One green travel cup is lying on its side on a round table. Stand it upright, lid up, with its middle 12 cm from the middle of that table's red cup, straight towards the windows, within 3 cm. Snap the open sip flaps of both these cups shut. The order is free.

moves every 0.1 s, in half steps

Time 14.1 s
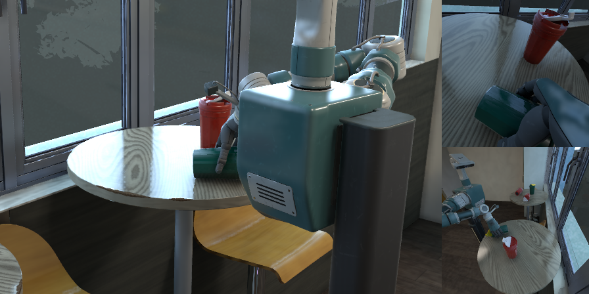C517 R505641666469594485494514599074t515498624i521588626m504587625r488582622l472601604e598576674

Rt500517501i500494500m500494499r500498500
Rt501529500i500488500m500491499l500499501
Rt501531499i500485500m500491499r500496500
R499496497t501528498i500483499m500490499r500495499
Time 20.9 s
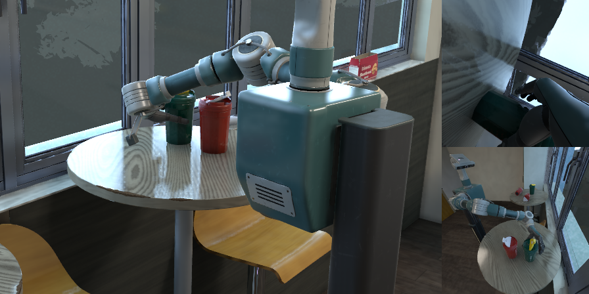C517 R470633734572538558434512574096t515491624i521602626m504602626r488602622l473603603e525577666

R450434457500500506500e480490486
R472414478496502511500e500476496
R494400500492502520500
R501406509488504530500
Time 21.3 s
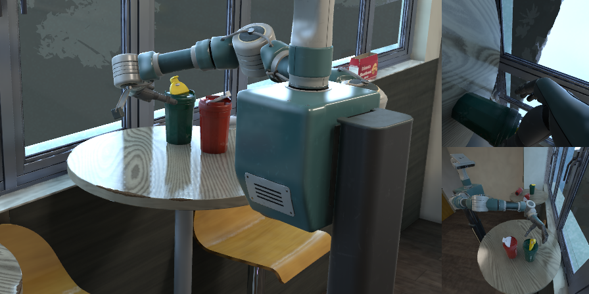C517 R464617730569547555434508575096t515491624i521602626m504602626r488602622l473603603e525572665

R504414517488504536500l499501500e528454507
R503426520488504536500l499500500
R504434523486504535500l500499501
R506444528486504535500
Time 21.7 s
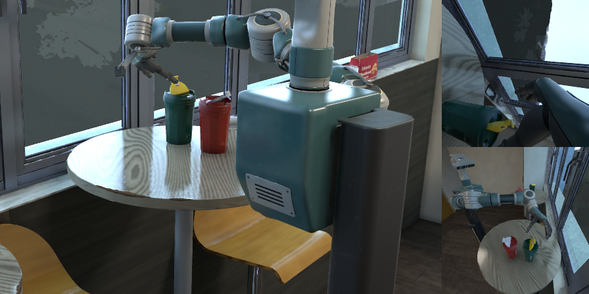C517 R464603735556568548435499576096t515491624i521602626m504602626r488602622l472603603e532564666

R509456532486504535500
R511464532488504536500
R510472530488504536500
R511480528486506535500
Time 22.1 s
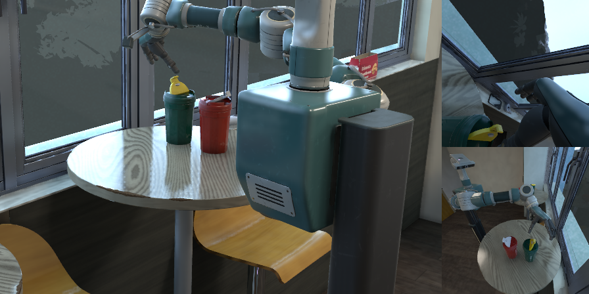C517 R465597742538584539439491579096t515491624i521602626m504602626r488602622l473600604e538562669

R509488525487504534500
R509494521488504532500
R509500516492504525500
R506502511495502517500
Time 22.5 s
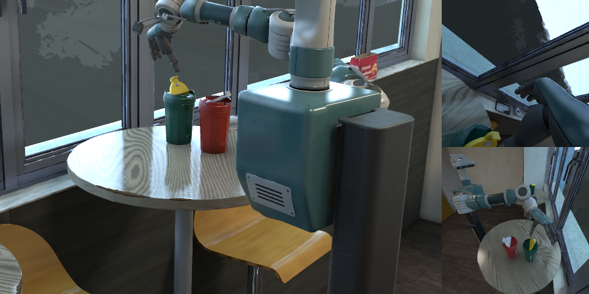C517 R466597746521593531444486582096t515491624i521602626m504602626r488602622l473600604e543564671

hold
hold
R500500496500500500500
hold
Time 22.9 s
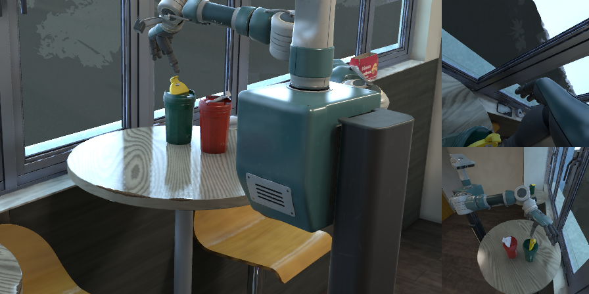C517 R466597747519593530444485581096t515491624i521602626m504602626r488602622l473600604e544564672

R501498496
Rt505503501i500503499
Rt532522501i501514494m500509499r500504499l499502499
Rt556551489i504530483m500525495r499513496l497504498
Rt554577469i505535476m500536489r497530486l493512492
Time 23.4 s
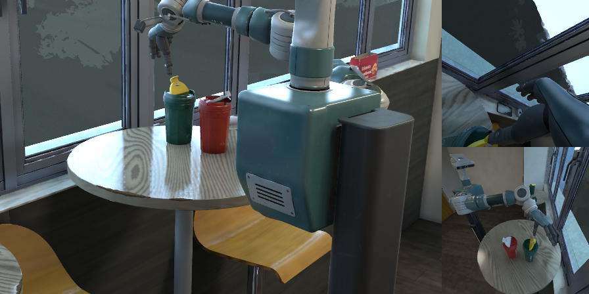C517 R466597747519593530444485582088t545510625i522613621m504612625r487607621l472602604e544564672

Rt520587454m500539479r496531484l491516488
Rt488569459i503517484m500526481r496528480l491516486
Rt477539476l494511489
Rt485513493i499500499m500503497l497507492
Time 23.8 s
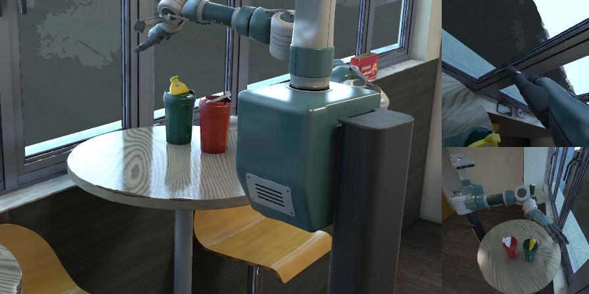C517 R466597747519593530444485582030t563600576i526639602m504651604r483642600l462619590e544564672

Rt495495505i494481515m500484512r500494506l499502497
Rt495479512i490449525m500430520r502455522l501480512
Rt485465513i493424519m501399489r505410505l510438511
Rt473455503i497431507m502414461r507409466l516422482
